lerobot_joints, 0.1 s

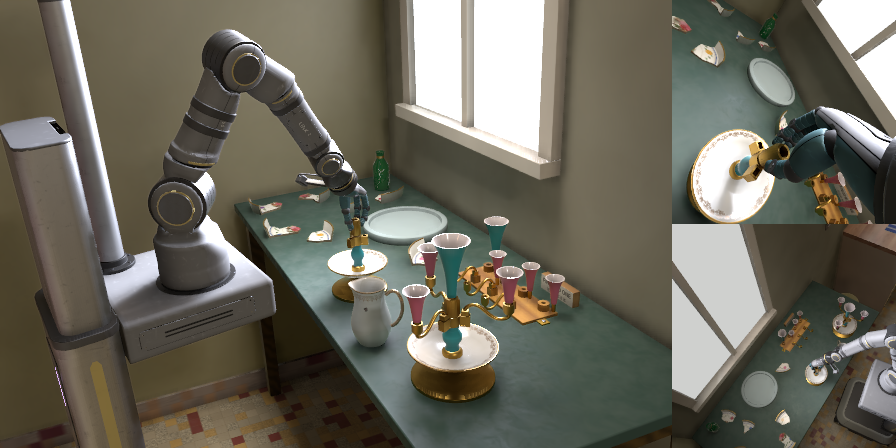R joints 32 22 39 128 16 0 -39, 464 84 170, 0 0 -100, 91 41 0, 19, tips 13 22 105, 20 53 106, 5 53 106. Torso joints 566. Base. Camera -256 -1151 761, 44 81 -38, 86 -50 -7
{"j1.pos": 32.1, "j2.pos": 21.8, "j3.pos": 39.5, "j4.pos": 128.3, "j5.pos": 16.3, "j6.pos": -0.2, "j7.pos": -39.3, "grip.pos": 23, "thumb_x.pos": 13.0, "thumb_y.pos": 22.1, "thumb_z.pos": 104.6, "index_x.pos": 20.2, "index_y.pos": 53.0, "index_z.pos": 105.8, "middle_x.pos": 5.0, "middle_y.pos": 53.5, "middle_z.pos": 105.5, "t1.pos": 566.0, "forward.pos": 0.0, "left.pos": 0.0, "turn_left.pos": 0.0}

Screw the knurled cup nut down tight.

{"j1.pos": 50.3, "j2.pos": 34.6, "j3.pos": 55.7, "j4.pos": 121.9, "j5.pos": 2.8, "j6.pos": 12.3, "j7.pos": -55.3, "grip.pos": 28, "thumb_x.pos": 13.0, "thumb_y.pos": 20.5, "thumb_z.pos": 104.5, "index_x.pos": 20.1, "index_y.pos": 54.4, "index_z.pos": 105.7, "middle_x.pos": 5.0, "middle_y.pos": 56.5, "middle_z.pos": 105.5, "t1.pos": 565.9, "forward.pos": 0.0, "left.pos": 0.0, "turn_left.pos": 0.0}
